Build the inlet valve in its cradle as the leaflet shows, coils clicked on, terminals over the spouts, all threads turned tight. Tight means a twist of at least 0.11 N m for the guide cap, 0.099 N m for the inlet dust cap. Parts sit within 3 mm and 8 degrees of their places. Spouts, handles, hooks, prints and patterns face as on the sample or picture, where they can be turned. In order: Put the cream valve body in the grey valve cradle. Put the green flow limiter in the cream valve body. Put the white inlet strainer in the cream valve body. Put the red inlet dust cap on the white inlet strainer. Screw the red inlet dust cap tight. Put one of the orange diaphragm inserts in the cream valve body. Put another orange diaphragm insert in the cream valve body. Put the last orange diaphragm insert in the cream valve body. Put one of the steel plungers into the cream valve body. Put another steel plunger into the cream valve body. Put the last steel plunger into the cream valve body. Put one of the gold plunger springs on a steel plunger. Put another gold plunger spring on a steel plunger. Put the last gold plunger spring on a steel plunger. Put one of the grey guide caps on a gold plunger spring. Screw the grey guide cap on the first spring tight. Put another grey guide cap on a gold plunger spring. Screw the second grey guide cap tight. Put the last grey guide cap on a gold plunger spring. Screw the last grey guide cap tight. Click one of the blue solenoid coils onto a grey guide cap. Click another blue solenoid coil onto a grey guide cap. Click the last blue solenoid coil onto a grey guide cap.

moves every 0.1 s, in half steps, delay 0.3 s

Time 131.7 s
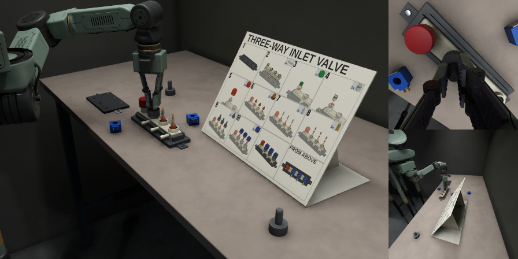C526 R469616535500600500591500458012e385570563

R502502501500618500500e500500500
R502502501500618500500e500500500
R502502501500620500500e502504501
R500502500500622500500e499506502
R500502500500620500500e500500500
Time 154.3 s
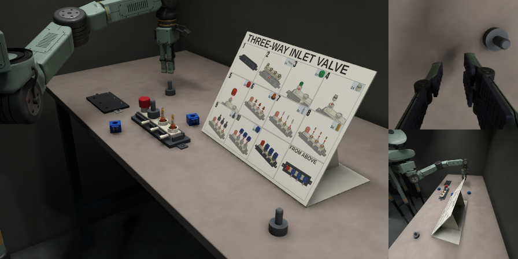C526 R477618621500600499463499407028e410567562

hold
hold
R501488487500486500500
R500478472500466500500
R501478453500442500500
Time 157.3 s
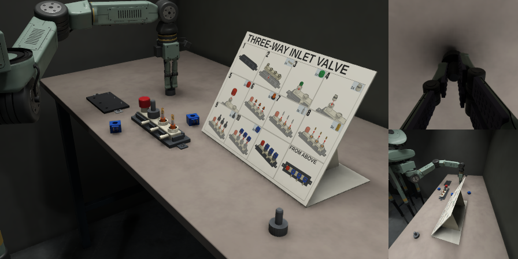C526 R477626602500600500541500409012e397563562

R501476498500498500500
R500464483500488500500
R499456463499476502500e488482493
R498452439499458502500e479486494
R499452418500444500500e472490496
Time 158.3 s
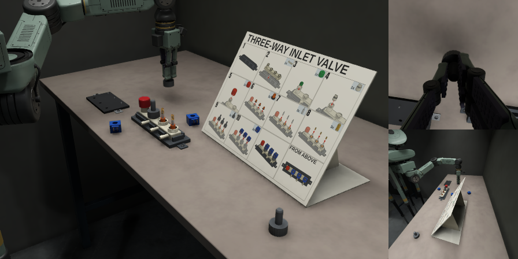C526 R477610582500600501578501437011e390556559

R501474397498430499500e499492497
R501478397497430501500e506500500
R499482397497430501500e511498500
R499486395497428501500e516494498
R499488395497428501500e521488495
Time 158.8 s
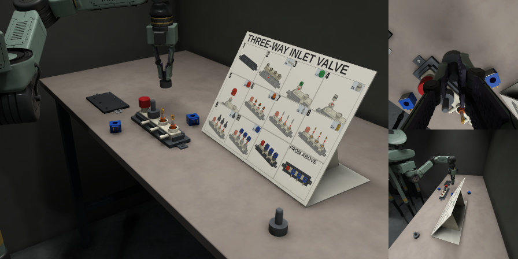C526 R477602555500600501600500497011e388554558

R500502404500434500500e520482493
R500512415498442499500e523498500
R499520442498462499500e519512507
R500522472497480501500
R500516489
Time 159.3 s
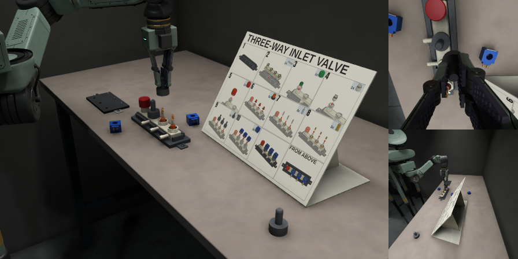C526 R477600529500600501582499557011e392551557

hold
R500500500
hold
hold
hold
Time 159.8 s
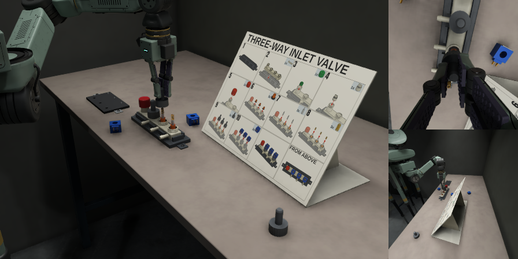C526 R477604523500600500574500568011e394552558

R500506500
R500514500
R500516500
R499514502
R500518500
R500524500
R500528500
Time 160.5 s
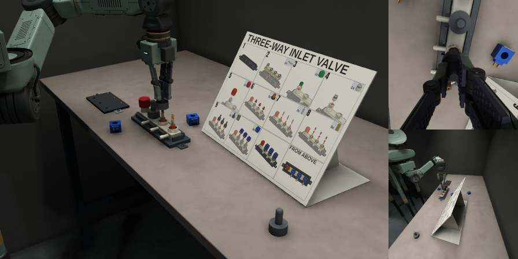C526 R477606523499600500574501568011e394553558

R500528500
R500528500
R500526500
R500520500
R500512500501500498500
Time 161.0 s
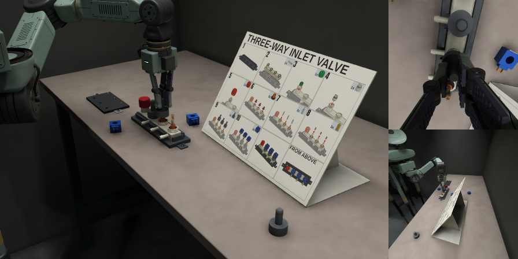C526 R477613523499600500574501568011e394556559

hold
hold
hold
R500504500500548500500e505528510
R500502500500598500500
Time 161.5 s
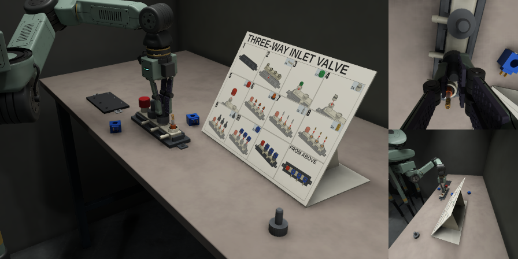C526 R477616523500600500574500568011e394557560

R499502502500618500500
R499502502500620500500
R499502502500622500500e515550512
R500502500500618500500e506526507
R500502500500620500500e503514503
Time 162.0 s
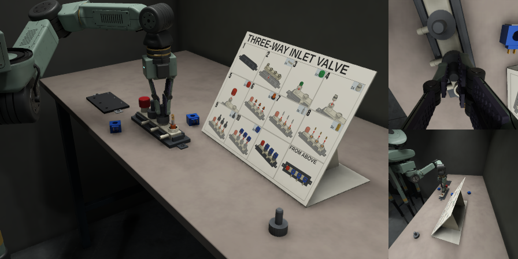C526 R477616523500600500600500506011e396566563

R500502500500622500500e500500500
R502502501500620500500e500500500
R502502501500618500500e504508501
R502502501500618500500e502504501
R502502501500620500500e500500500
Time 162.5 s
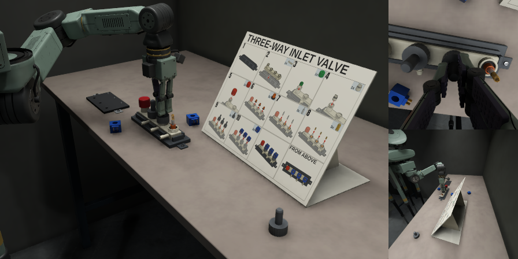C526 R477616523500600500550500414011e397569564

R500502500500620500500e499492497
R500502500500618500500
R501502498500620500500e503498499
R501502498500622500500
R501502498500618500500e500498500
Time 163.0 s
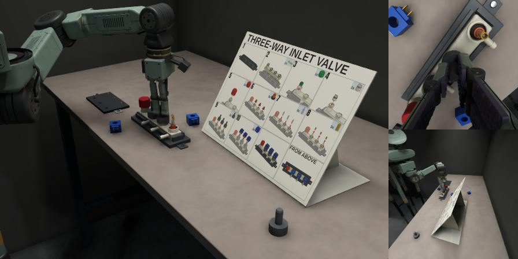C526 R477616523500600500447500415011e397570564

R501502498500622500500e500500500
R500502500500618500500e499492497
R500502500500620500500e503500499
R500502500500620500500e502504501
R498502499500620500500e500500500
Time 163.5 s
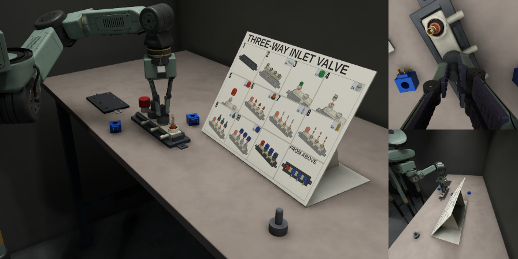C526 R477616523500600500401500510011e397570564

R498502499500618500500e504510501
R498502499500620500500e498498499
R500502500500622500500
R500502500500612500510
R500502500500568500508
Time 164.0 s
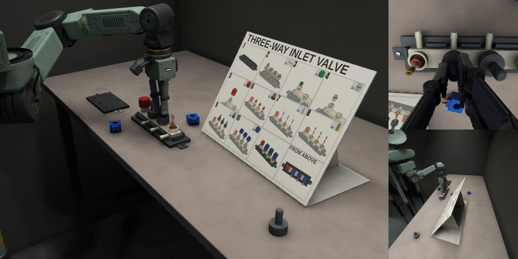C526 R477616523500600500464500593011e397570564

R500502500500526500500
hold
R500500500500492500500e496490499
R500498500500454500500
R500496500500412500500
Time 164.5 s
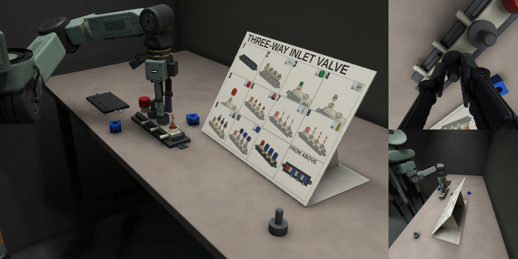C526 R477617523500600500528500596020e399575565

R502498501500392500500
R502500501500388500500
R502500501500390500500
R500500500500390500500e489452485
R500500500500386500500e488458487
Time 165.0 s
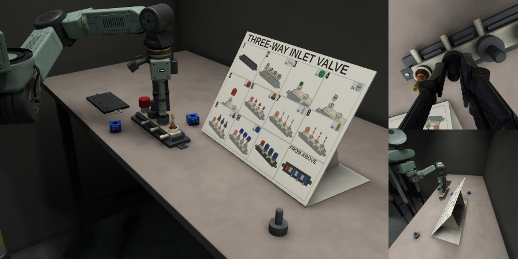C526 R477616523500600500465500594020e397566563

R499500502500388500500e495488496
R499500502500386500500e496496499
R502500501500390500500e500500500
R500498500500388500500e498498499
R500500500500386500500e499506502
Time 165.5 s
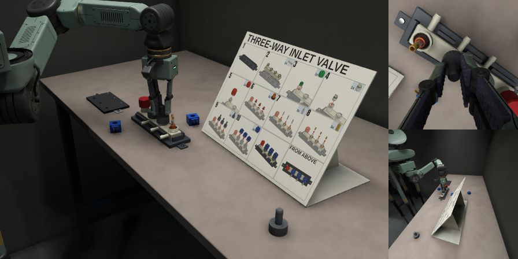C526 R477617523500600500402500518020e395559560

R499500502500386500500e498498499
R500500500500390500500e499504502
R500500500502390501500e500498500
R500500500502390501500e502502501
R498500499500386500500e496496499
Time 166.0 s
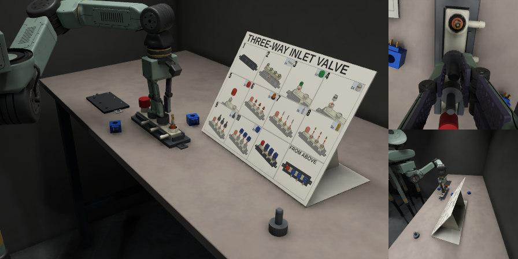C526 R477616523500600499435499424020e395559561

R498500499500388500500e497502501
R497500501500388500500e498498499
R500500500500388500500e499504502
R500500500500388500500e498498499
R500500500500394500480e502506501
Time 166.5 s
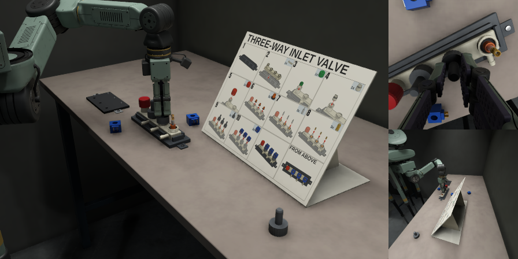C526 R476616523500600500531500405020e394559560

R500500500500436500500
R500500500500478500500
hold
hold
hold
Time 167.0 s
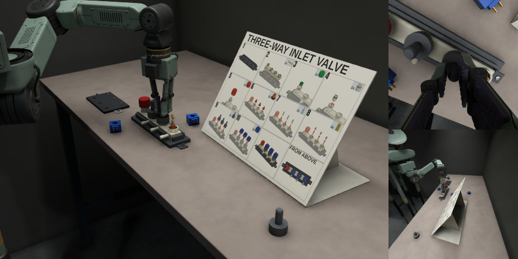C526 R477616523500600500590500457013e394559561

R500500500500506500500
R500502500500546500500
R500502500500588500500e512542513
R500502500500608500500
R500502500500612500500
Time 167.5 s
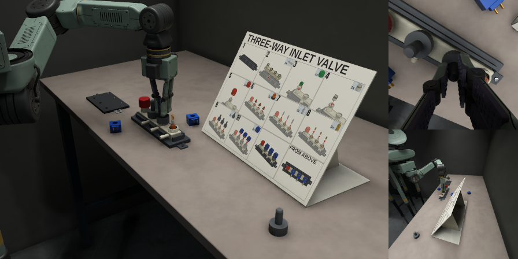C526 R477616523500600500588500452012e395561561

R500502500500612500500
R500502500500610500500e501508503
R502502501500610500500
R500502500500614500500e498496499
R500502500500612500500e500500500
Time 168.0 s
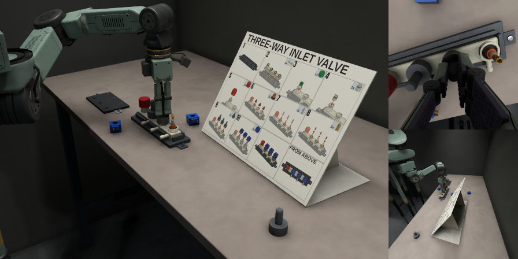C526 R477616523500600500508500400011e397570564

R500502500500610500500e498496499
R500502500500614500500e500500500
R500502500500612500500e502506501
R500502500500612500500e498498499
R500502500500612500500
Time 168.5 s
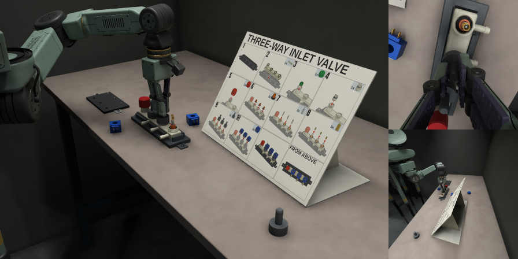C526 R477617523500600500418500442011e397570564

R500502500500612500500e501496498
R500502500500612500500e500500500
R500502500500614500500e501494498
R500502500500614500500e503498499
R500502500500614500500e502504501
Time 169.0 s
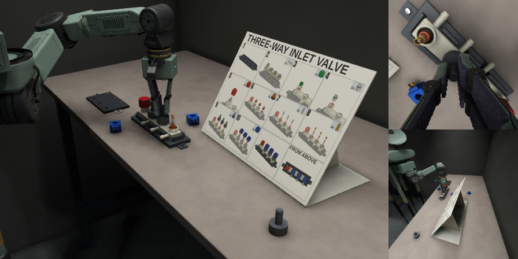C526 R477617523500600500408500540011e397570564

R498502499500610500500e498498499
R500502500500610500500
R500502500500604500510
R500502500500568500508
R500500500
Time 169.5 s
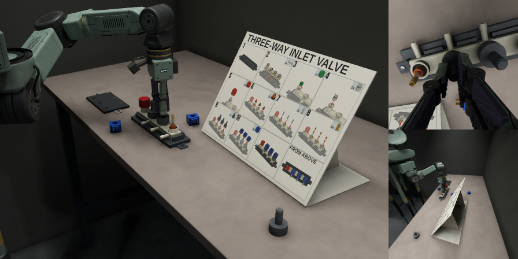C526 R477617523500600500488500599011e397571564

hold
hold
hold
R500500500500454500500e493476495
R500500500500408500500
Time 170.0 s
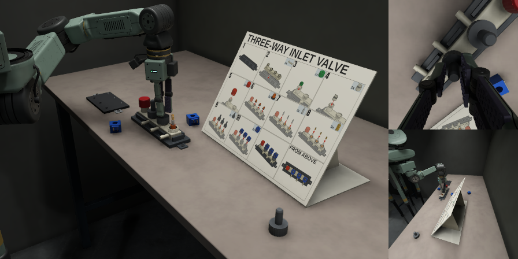C526 R477617523500600500528500596020e398574564

R500500500500390500500
R503500499500388500500
R502500501500388500500
R499500502500388500500
R499500502500386500500e493472491
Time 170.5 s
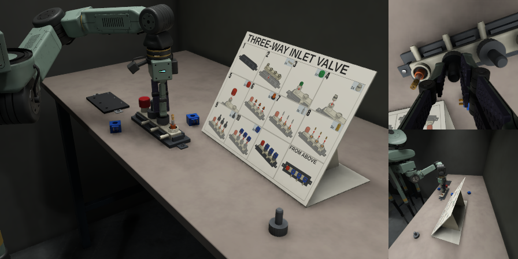C526 R477617523500600500456500590020e396566563

R500500500500388500500e495486496
R500500500500390500500e500500500
R500500500500386500500e500500500
R502500501500386500500e497490497
R500500500500390500500e496496499
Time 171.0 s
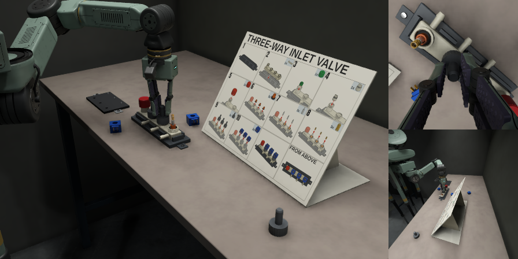C526 R477617523499600500400499509020e395560561

R499498502501388498500e496496499
R499500502501388498500e497504501
R499500502500386500500e498498499
R498500499500386500500e502504501
R500498500500388500500e503510503
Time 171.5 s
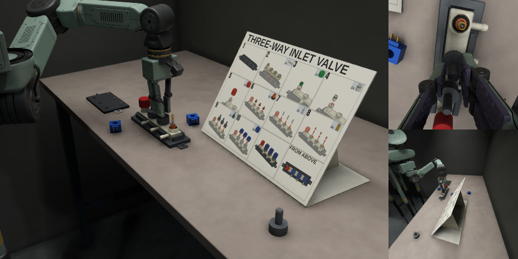C526 R477617523500600500451500413020e394559560

R500500500500390500500e501506503
R500502500500386500500e497490497
R498500499500390500500e499494497
R498500499500388500500e501508503
R500500500500396500480e501508503
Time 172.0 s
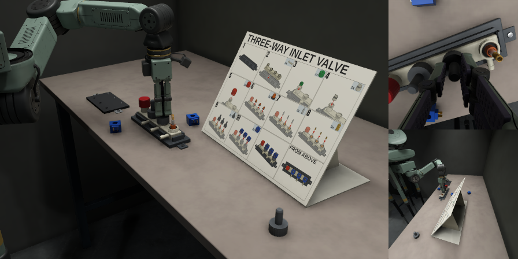C526 R477617523500600500541500409020e394559560

R500500500500434500500
hold
hold
hold
hold
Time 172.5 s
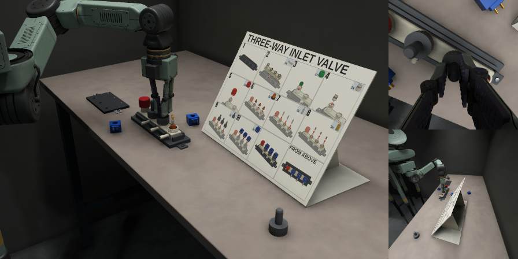C526 R476617523500600500590500457013e394559560

hold
hold
R500500500500508500500
R500500500500546500500
R500502500500586500500
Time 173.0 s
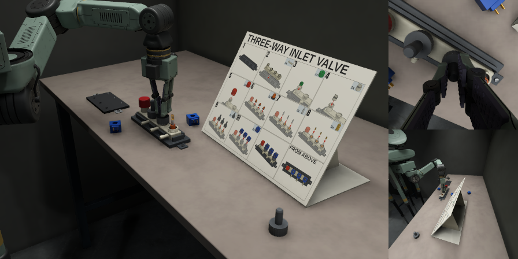C526 R477617523500600500590500457012e394559560

R500502500500608500500
R500502500500612500500e514550514
R500502500500610500500
R500502500499612502500e505514504
R500502500499612502500e502504501
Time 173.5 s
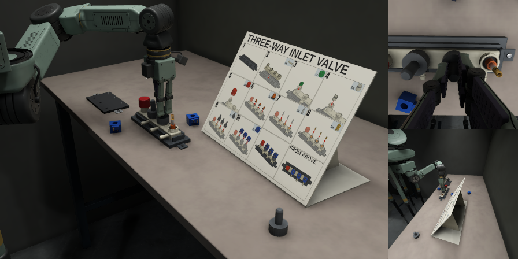C526 R477617523500600500528500404012e396568563

R500502500500612500500e501496498
R500502500500612500500e500500500
R500502500500610500500e502504501
R500502500500612500500e501496498
R500502500500614500500
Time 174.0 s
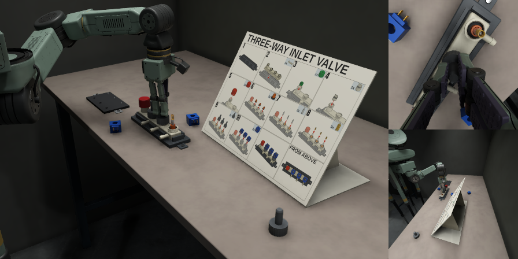C526 R477617523500600500440500420012e397570564

R500502500500612500500e501496498
R500502500500612500500e503498499
R500502500500614500500e501494498
R500502500500614500500e500500500
R500502500500614500500e502504501
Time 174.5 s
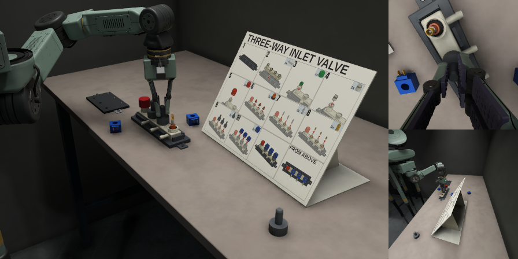C526 R477617523500600500401500510012e397570564

R500502500500612500500e500498500
R500502500500610500500
R500502500500612500500
R500502500500612500500
R500502500500604500510
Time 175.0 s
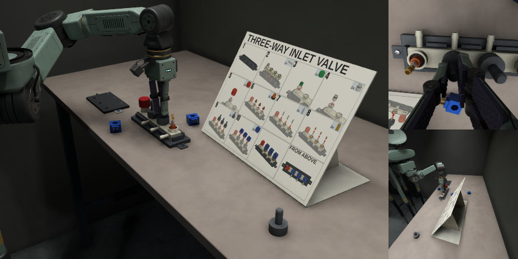C526 R477617523500600500459500591012e398571564

R500500500500566500507
R500500500500524500500
hold
hold
hold
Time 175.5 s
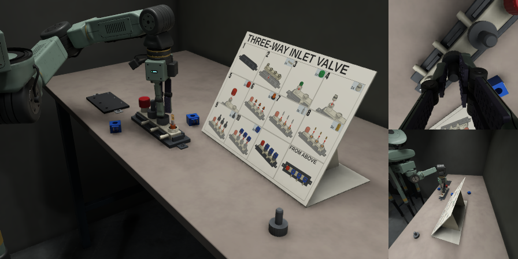C526 R477617523500600500528500596019e400578565

R500500500500450500500e491474496
R500500500500402500500
R500500500500380500500
R502500501500382500500
R502500501500378500500
R500498500500382500500
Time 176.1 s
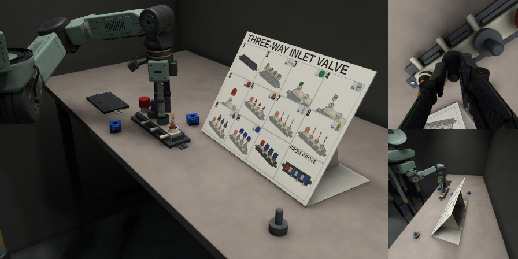C526 R477617523500600500484500599019e398572564

R499500502500380500500
R499500502500380500500
R500500500500382500500e494480493
R500500500500378500500e496486494
R502500501501380498500e500502500
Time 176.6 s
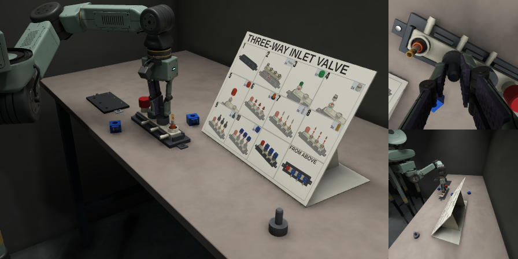C526 R477617523500600500404500529019e395560561

R499498502500382500500e497502501
R500500500500382500500e499506504
R499500502500382500500e498498499
R498500499500382500500e498500499
R498500499500380500500e499494497
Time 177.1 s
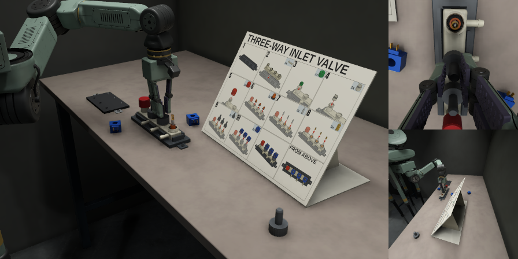C526 R477617523500600500431500427019e395560561

R500500500500380500500e500500500
R500500500500378500500e501506503
R498500499500380500500e500502500
R498500499500380500500e500502500
R500500500500380500500e499496497
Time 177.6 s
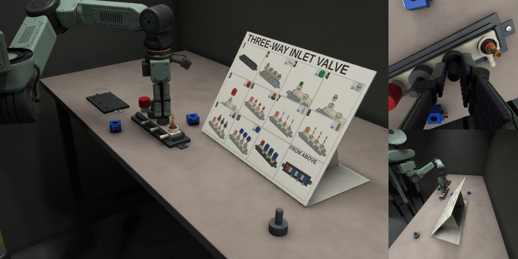C526 R477617523500600500533500406019e394560561

R500500500500390500481e503510503
R500500500500430500500e504516506
R500500500500474500500
hold
hold
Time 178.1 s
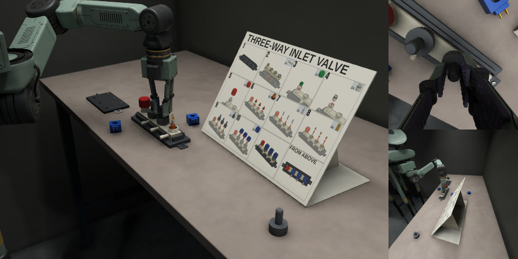C526 R476617523500600500598500481015e394561561

hold
R500500500500508500500
R500502500500546500500
R500502500500590500500
R500502500500612500500
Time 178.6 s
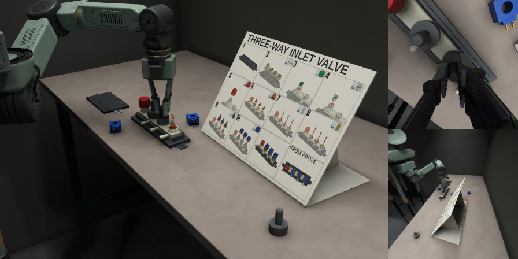C526 R476617523500600500599500485012e395561561

R500502500500616500500e515550512
R500502500500616500500e507522505
R500502500499614502500e504506501
R500502500500616500500e503500499
R500502500500618500500e500500500
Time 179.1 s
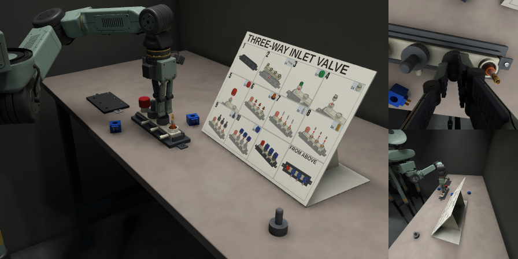C526 R477617523500600500552500415011e397570564

R500502500500618500500e504504500
R500502500500618500500e501496498
R500502500500618500500
R500502500500616500500e503498499
R500502500500618500500e500500500
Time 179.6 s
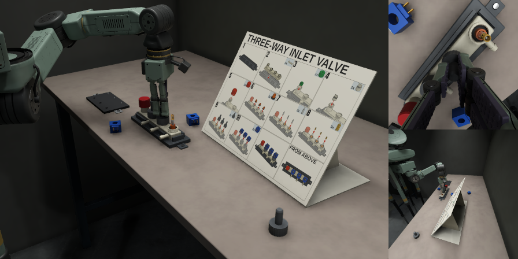C526 R477617523500600500450500413011e397570564

R500502500500618500500e501494498
R500502500500616500500e503500499
R500502500500616500500e502504501
R500502500500616500500e500500500
R500502500500618500500e504508501
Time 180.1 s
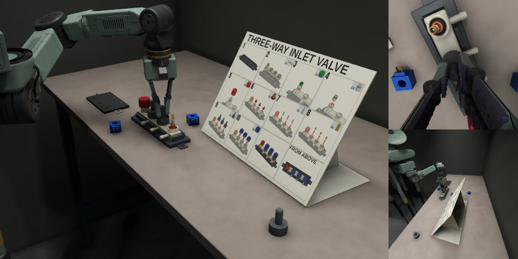C526 R477617523500600500400500503011e397570564

R500502500500614500500e498496499
R500502500500612500500e500500500
R500502500500596500500
R500502500500574500500
R500502500500544500500
